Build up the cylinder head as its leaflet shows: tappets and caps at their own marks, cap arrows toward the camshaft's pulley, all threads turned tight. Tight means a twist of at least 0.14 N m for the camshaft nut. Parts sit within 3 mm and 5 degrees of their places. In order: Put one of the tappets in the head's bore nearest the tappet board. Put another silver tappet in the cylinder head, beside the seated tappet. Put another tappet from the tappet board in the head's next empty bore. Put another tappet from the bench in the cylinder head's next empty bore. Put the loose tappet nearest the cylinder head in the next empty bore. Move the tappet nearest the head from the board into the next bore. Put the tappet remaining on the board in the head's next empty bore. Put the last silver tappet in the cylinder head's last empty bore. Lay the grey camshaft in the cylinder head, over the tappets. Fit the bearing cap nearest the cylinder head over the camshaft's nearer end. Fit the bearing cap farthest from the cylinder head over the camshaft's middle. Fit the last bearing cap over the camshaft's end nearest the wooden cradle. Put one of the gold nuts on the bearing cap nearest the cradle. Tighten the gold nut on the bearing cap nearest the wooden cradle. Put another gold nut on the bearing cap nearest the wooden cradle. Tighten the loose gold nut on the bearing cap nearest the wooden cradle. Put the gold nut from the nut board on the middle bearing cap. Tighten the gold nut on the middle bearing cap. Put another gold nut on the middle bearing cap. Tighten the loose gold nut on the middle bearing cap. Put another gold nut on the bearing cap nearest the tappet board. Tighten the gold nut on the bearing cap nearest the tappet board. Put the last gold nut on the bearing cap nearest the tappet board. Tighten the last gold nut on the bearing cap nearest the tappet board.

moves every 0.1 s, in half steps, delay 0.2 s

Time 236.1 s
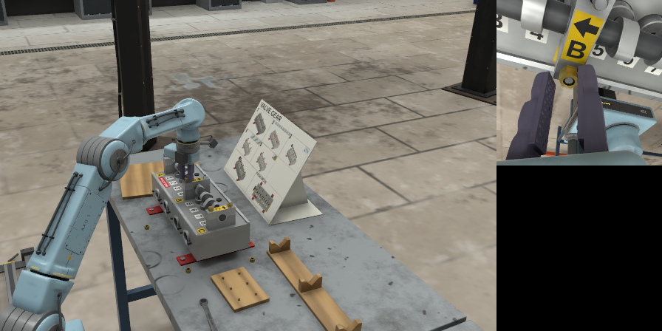C526 R462690614500600500586500448020e420641544

R500500508500402500500
R500500508501398502500
R499500509499396503500
R497500509501396502500
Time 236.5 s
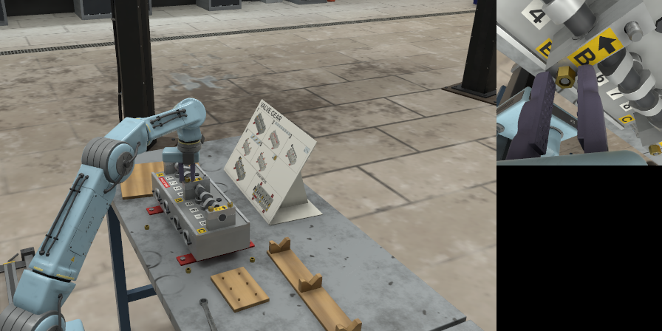C526 R463690615500600500600500508020e423642544

R494502508501396502500
R494500506500398500500
R492500507500394500500e515506495
R490500503500394500500
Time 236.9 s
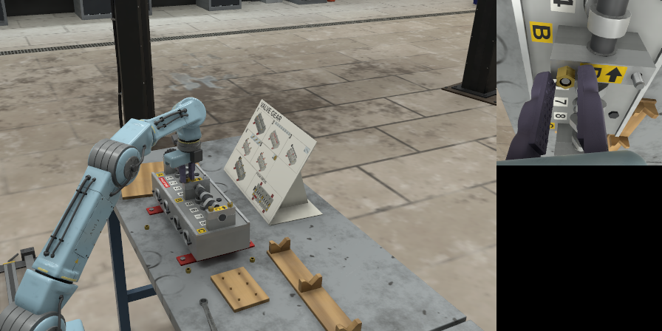C526 R462690616500600500565500576020e426644544

R494500500500396500500
R489500499501392502500
R491500499501390502500
R492500496500392500500
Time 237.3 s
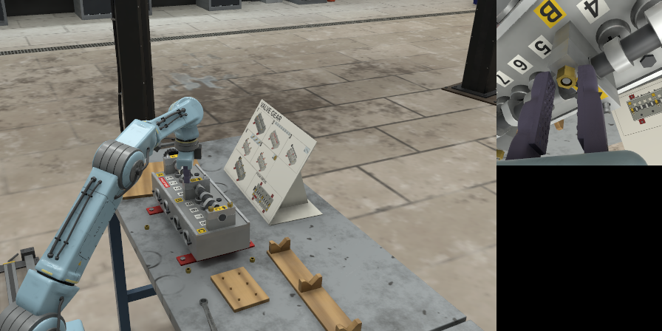C526 R460690617500600500490500600020e429644542

R492500494500394500500
R494500494500394500500
R495500491500392500500
R496500493501394502500
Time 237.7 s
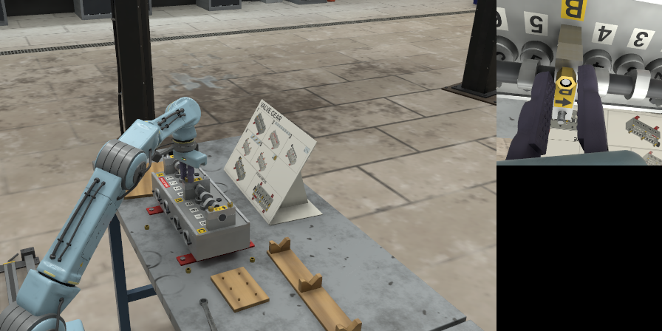C526 R459690616500600500421500561020e431643540

R500500492501394502500
R501500491500396500500e521500485
R501500491500398500500
R504500492501396502500
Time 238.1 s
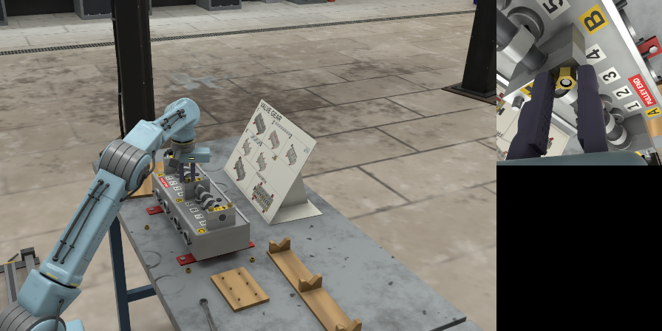C526 R458690614500600500401500486020e433642537

R506500492501398502500
R506500494501400502500
R507500496500402500500
R506500500500420500500
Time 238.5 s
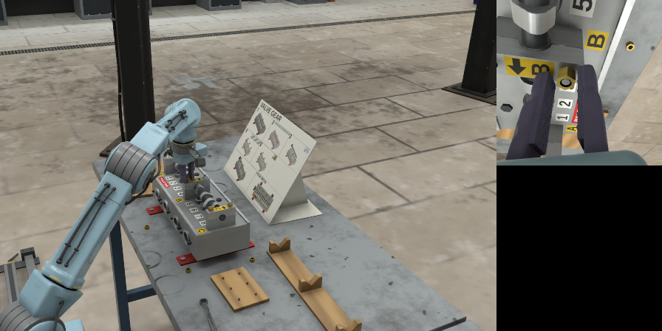C526 R459690613500600500440500420020e437643535

R505498503501442502500
R504500505501468502500
R503502501500488500500
hold
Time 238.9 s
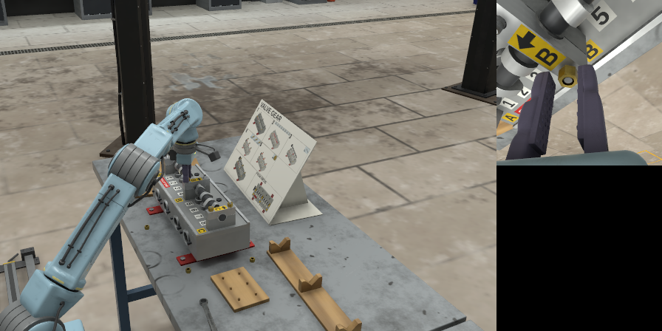C526 R460690613500600500489500401020e439644535

hold
R500500500500500500480
hold
hold
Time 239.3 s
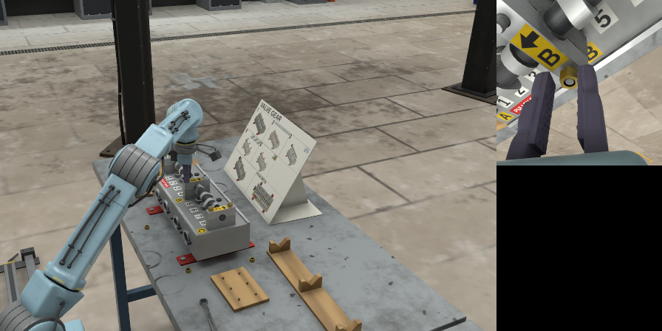C526 R460690613500600500492500400020e439644535

hold
hold
R500500500500514500500
R498500501500530500500
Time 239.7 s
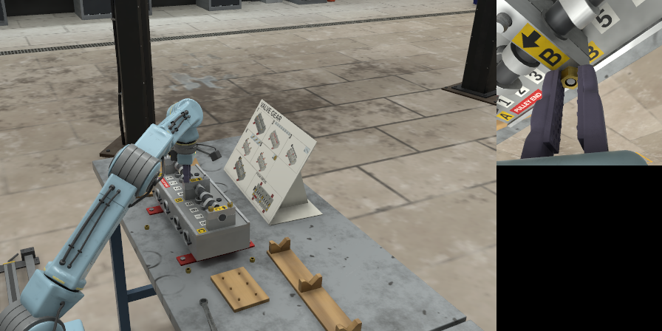C526 R460690613500600500492500400012e439644535

R496500501500556500500
R496500501499582498500
R497500503499596498500
R497500503499602498500e493498504
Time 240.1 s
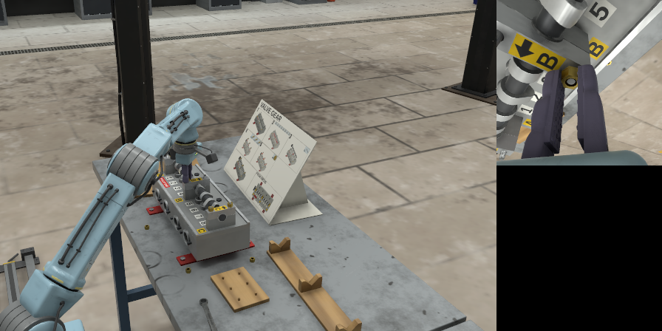C526 R460690613500600500462500408012e438644535

R497500505499604498500
R497500505499602498500
R499500504499602498500
R500500506499602498500
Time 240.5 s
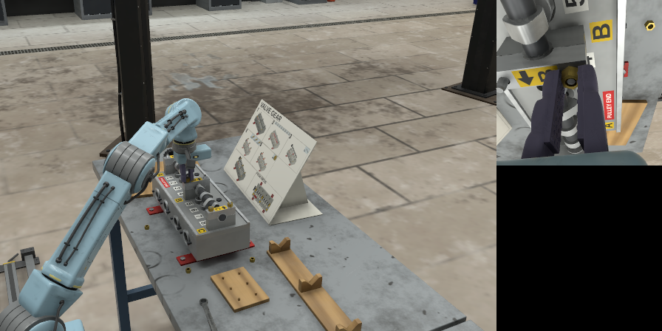C526 R459690614500600500408500461012e436643536

R502500506499604498500
R502500506500604500500
R504500505500602500500
R506500505499604498500
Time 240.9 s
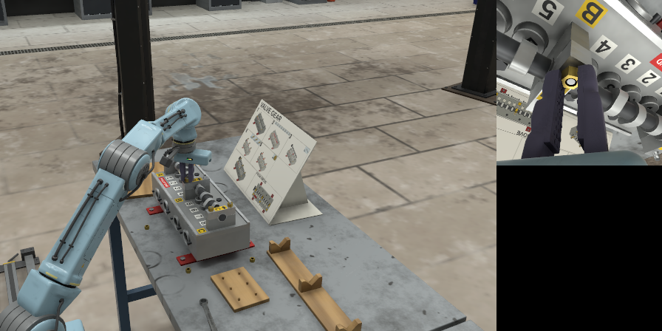C526 R459690615500600500407500536012e433643538

R505500503497602499500
R505500503499602498500e494504508
R507500502499604498500
R506500500500604500500
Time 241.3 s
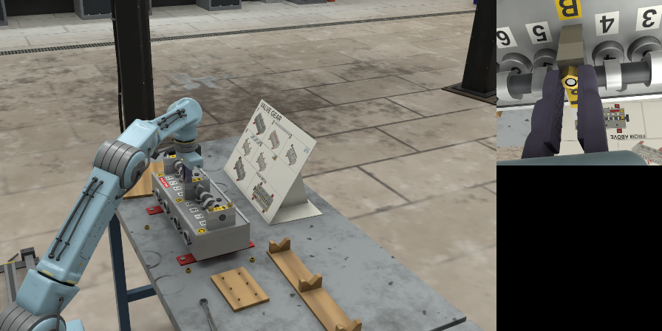C526 R460690616500600500459500591012e430643540

R506500498500606500500
R506500498499604498500
R505500496499604498500
R505500496500602500500
